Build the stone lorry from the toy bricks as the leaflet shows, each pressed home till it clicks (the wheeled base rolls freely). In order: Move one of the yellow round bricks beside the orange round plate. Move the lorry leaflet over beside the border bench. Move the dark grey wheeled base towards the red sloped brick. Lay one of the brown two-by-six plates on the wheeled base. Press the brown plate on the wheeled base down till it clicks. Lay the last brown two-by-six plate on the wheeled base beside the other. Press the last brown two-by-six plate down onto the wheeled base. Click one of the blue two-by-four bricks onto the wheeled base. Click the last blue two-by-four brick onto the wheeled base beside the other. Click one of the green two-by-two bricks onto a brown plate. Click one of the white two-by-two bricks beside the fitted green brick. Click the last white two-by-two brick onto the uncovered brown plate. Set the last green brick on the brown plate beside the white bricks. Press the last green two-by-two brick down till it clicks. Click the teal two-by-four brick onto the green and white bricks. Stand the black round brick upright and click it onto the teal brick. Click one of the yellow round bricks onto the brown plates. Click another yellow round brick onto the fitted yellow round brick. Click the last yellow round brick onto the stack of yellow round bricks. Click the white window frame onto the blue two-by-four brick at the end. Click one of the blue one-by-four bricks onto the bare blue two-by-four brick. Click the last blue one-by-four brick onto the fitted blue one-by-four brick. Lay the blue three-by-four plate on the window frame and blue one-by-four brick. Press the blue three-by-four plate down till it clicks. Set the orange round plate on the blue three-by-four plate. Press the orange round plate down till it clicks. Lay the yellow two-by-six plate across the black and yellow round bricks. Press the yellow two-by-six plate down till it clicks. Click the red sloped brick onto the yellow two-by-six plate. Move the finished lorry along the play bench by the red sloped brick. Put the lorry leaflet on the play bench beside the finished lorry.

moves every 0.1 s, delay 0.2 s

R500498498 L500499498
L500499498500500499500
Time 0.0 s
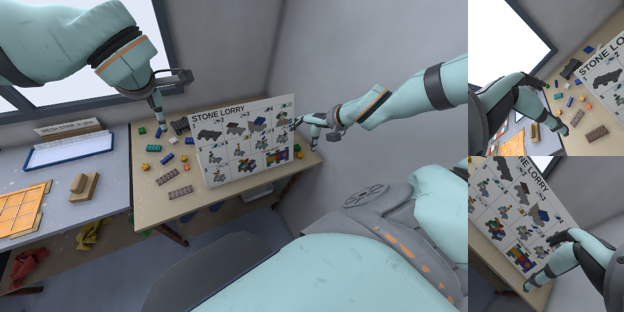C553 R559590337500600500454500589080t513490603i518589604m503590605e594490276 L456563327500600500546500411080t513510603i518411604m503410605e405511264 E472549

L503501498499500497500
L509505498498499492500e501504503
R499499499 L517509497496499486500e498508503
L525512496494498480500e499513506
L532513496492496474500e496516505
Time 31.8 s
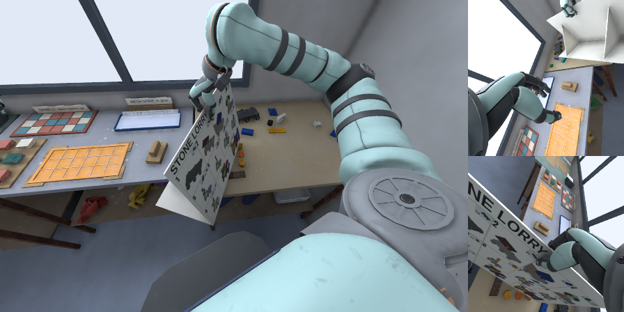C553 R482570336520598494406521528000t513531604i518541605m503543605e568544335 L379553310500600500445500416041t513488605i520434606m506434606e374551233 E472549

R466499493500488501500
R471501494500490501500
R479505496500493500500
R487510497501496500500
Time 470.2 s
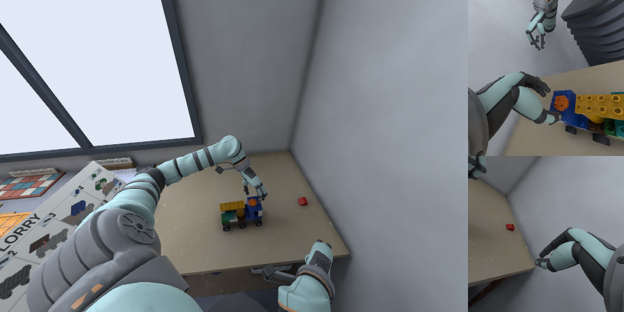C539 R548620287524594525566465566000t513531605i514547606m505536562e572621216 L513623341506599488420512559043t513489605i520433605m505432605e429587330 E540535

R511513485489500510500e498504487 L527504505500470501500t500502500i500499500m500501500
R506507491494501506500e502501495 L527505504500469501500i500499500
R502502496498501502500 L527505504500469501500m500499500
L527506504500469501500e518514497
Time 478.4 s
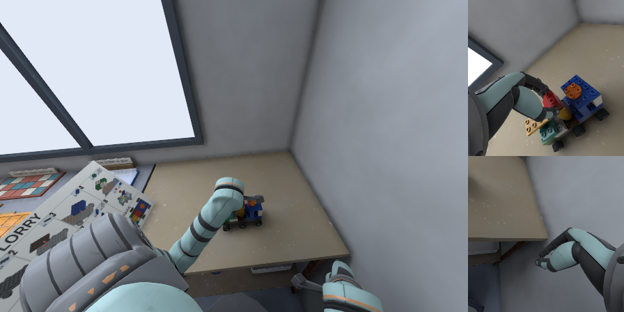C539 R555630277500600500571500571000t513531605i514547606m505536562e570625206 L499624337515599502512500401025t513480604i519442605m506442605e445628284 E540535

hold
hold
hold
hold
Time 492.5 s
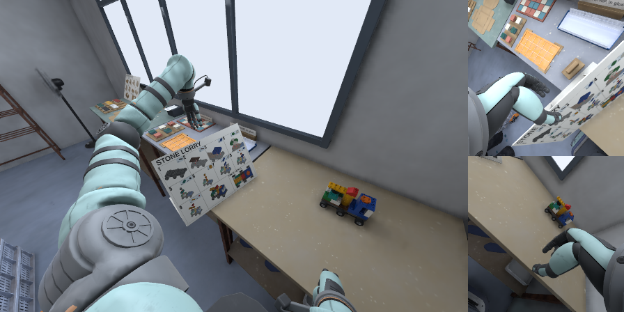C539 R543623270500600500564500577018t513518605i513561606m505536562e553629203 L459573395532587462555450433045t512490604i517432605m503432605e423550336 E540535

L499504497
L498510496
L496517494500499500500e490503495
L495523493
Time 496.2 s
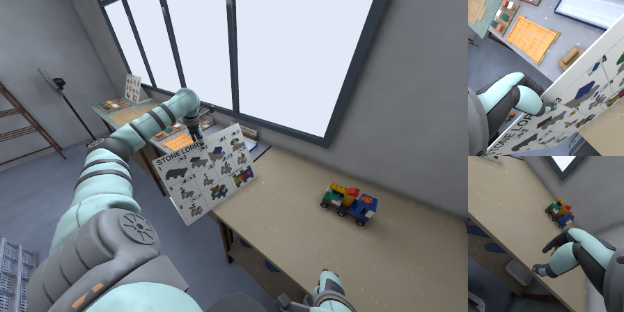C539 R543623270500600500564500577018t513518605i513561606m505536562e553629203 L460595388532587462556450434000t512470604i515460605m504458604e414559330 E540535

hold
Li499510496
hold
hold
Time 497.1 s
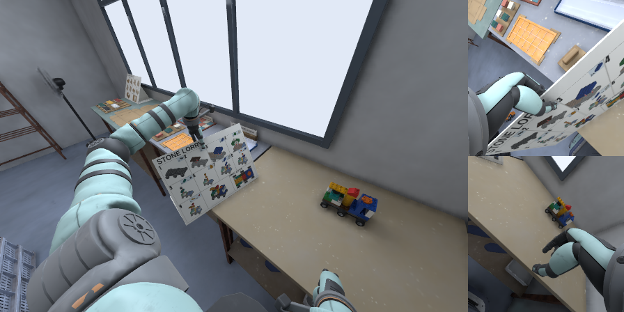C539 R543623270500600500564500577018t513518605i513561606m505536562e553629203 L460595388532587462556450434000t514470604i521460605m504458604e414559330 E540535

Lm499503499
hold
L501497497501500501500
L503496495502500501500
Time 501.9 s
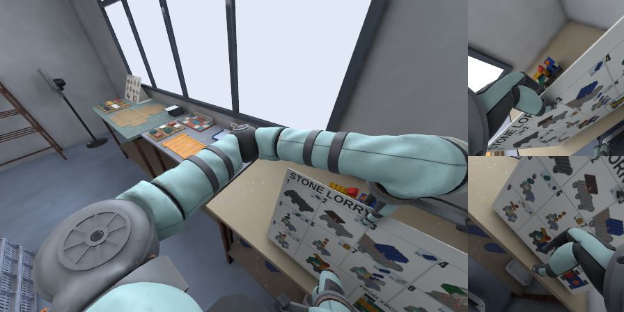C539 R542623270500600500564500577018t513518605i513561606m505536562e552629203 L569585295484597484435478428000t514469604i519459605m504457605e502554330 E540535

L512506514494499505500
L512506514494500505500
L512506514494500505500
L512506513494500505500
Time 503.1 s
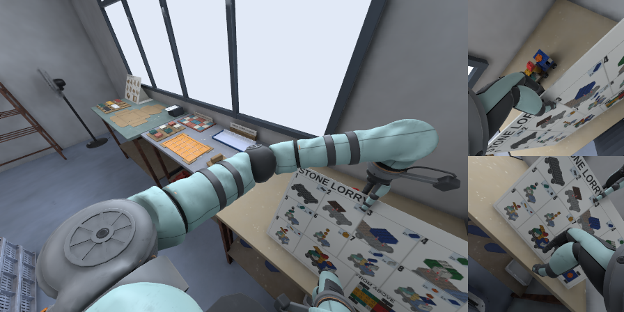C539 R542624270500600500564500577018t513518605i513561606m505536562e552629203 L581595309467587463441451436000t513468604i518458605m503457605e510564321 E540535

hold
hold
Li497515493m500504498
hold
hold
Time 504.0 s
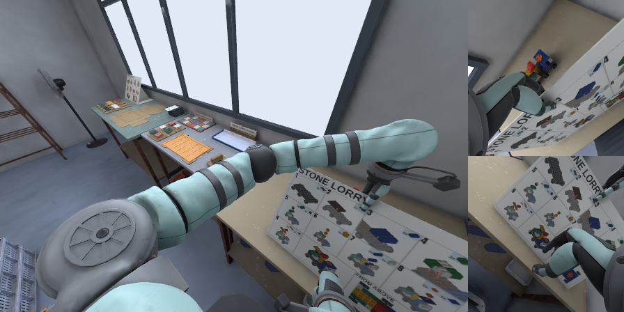C539 R542624270500600500564500577018t513518605i513561606m505536562e552629203 L581595309467587464441451436000t513468604i518459605m504457605e510564321 E540535

hold
L499499499t500485494i495514493
Lt501495498i501505498m500501499
Lt502501500i505500500m500499500
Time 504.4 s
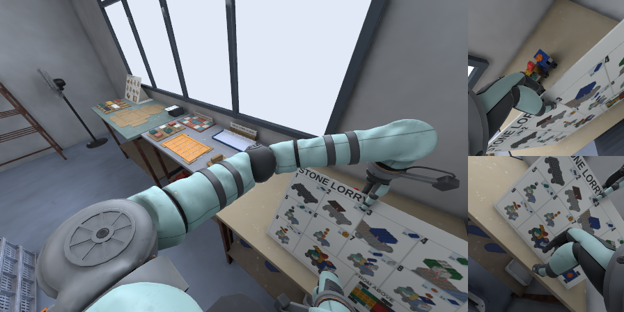C539 R542624270500600500564500577018t513518605i513561606m505536562e552629203 L581595309467587464441451436000t514469604i518459605m504457605e510564321 E540535

L499498499t502501500i503499500
Lt501502500i502499501m500498500
Lt500502500i501498501m500497500
Lt499505500i501493500m500493500
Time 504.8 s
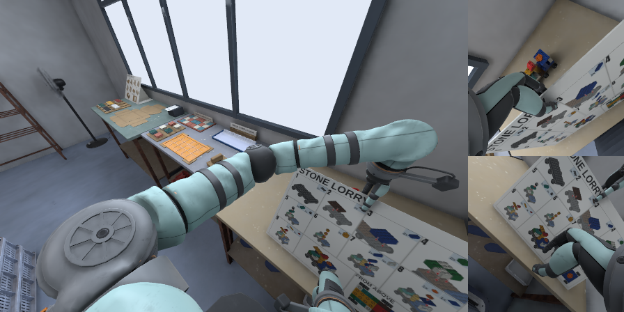C539 R542624270500600500564500577018t513518605i513561606m505536562e552629203 L581595309467587463441451436001t515471604i522457606m504456605e510564321 E540535

Lt498510500i499484499m500489500
Lt498512500i498484499m500488500
Lt499508500i496488499m500490500
Lt499503500i497495500
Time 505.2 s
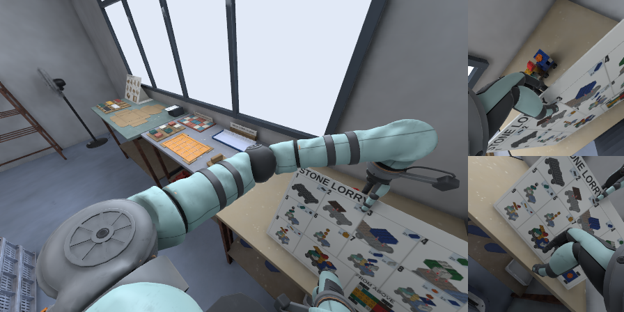C539 R542624270500600500564500577018t513518605i513561606m505536562e552629203 L581595309467587463441451436012t514475604i522451606m504449605e510564321 E540535

Li497499500
L499498500t499501500i499498500m499498500
L500495501t500502500i499498500m499497500
L502491502
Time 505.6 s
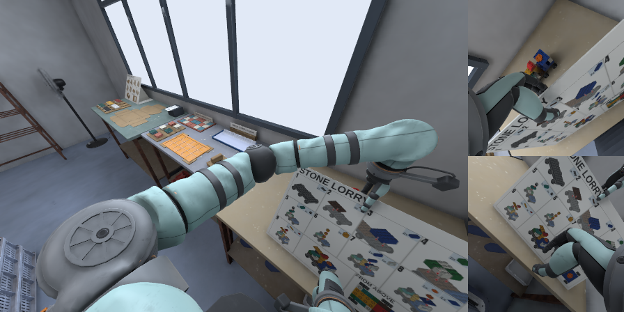C539 R542624270500600500564500577018t513518605i513561606m505536562e552629203 L581595309467587463441451436030t513483604i518439605m504439605e510564321 E540535

L504485504
L506479507e509487494
L507477508500499500500e510486492
L507478508
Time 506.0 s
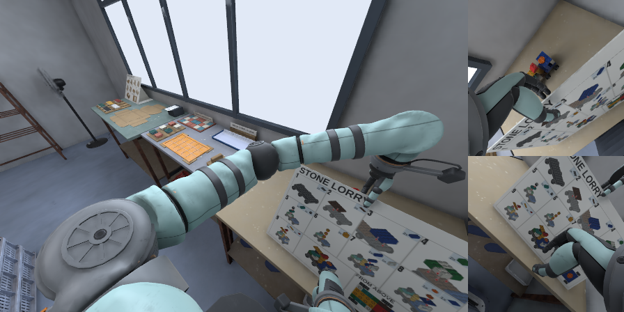C539 R542624270500600500564500577018t513518605i513561606m505536562e552629203 L583591311467587463441451436034t513484604i518437605m503437605e511561321 E540535

L505482506
L503488503
hold
L499497500
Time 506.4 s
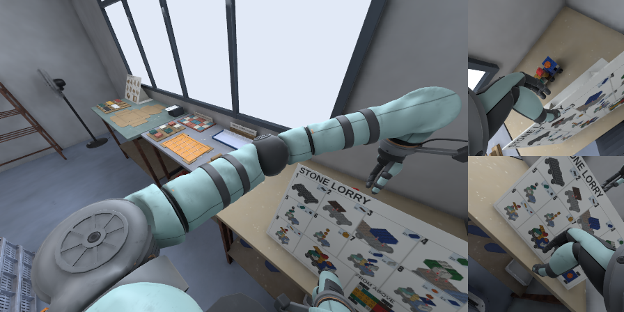C539 R542624270500600500564500577018t513518605i513561606m505536562e552629203 L586583315467587463442450436035t513484604i518437605m503437605e515555318 E540535

hold
hold
L499493499t500503500i500497500m500498500
L497487500t500508500i500492500m500493500
L489480501t500507500
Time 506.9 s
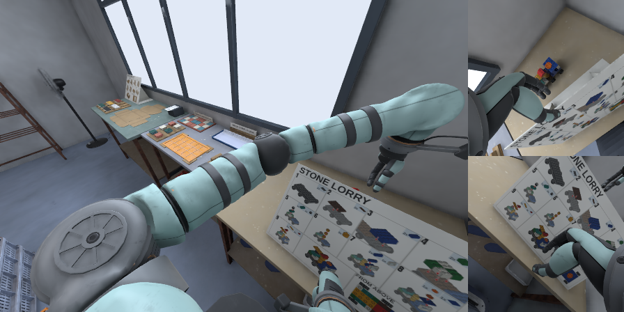C539 R542623270500600500564500577018t513518605i513561606m505536562e552629203 L586582315467587463442450435035t513484604i518437605m503437605e515553317 E540535

L480477503t500501500i500499500m500499500
L470480507t500504500i500496500m500496500
L462486508t500509500i500491500m500491500
L461491508t500514500i500487500m500486500
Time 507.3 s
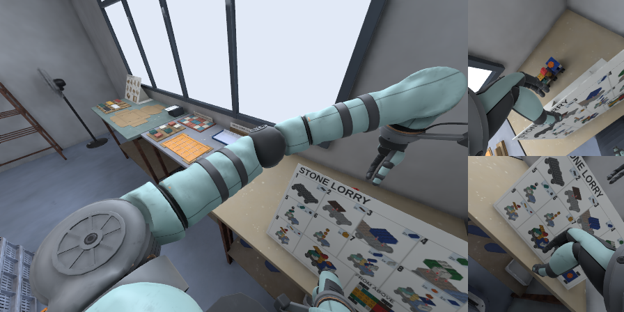C539 R542624270500600500564500577018t513518605i513561606m505536562e552629203 L582575316467587463442451435047t513491604i518431605m503431605e512550321 E540535

L464492507i500489500
L474494505i500494500e476490515
L484496502e484492509
L492497500e493497504
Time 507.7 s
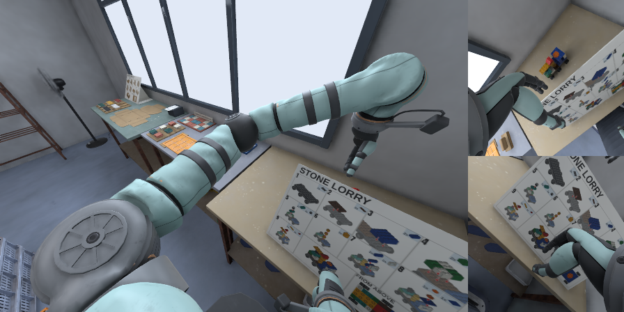C539 R542623270500600500564500577018t513518605i513561606m505536562e552629203 L568571319468587464441451435067t513500605i518421605m503421605e498547332 E540535

Le501501500
hold
hold
hold
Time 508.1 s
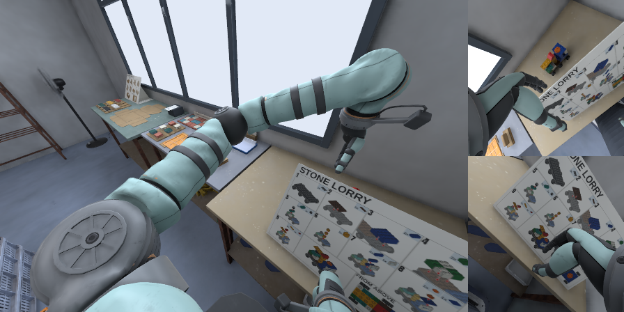C539 R542623270500600500564500577018t513518605i513561606m505536562e552629203 L562570321467587463442451435074t513504604i518417605m503417605e494545335 E540535

hold
hold
hold
hold
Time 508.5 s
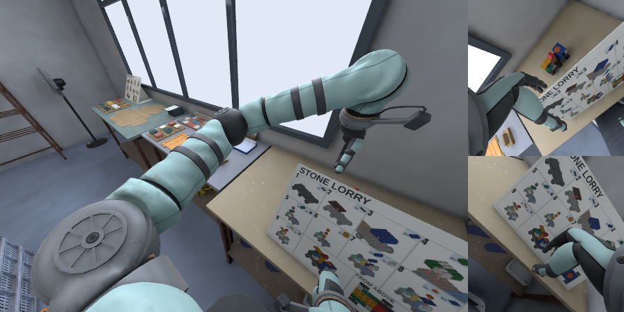C539 R542623270500600500564500577018t513518605i513561606m505536562e552629203 L562570321467587463442450435074t513504604i518417605m503417605e494545335 E540535

hold
hold
hold
hold
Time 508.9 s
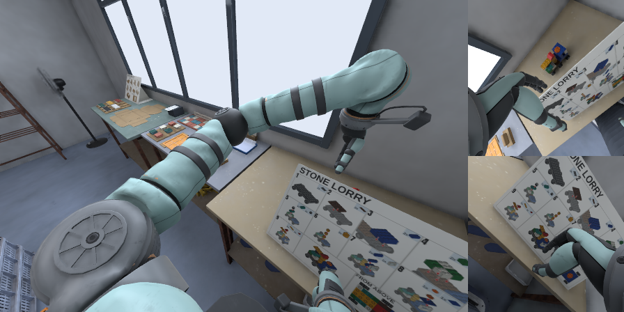C539 R542623270500600500564500577018t513518605i513561606m505536562e552629203 L562570321467587463442450435074t513504604i518417605m503417605e494545335 E540535

done
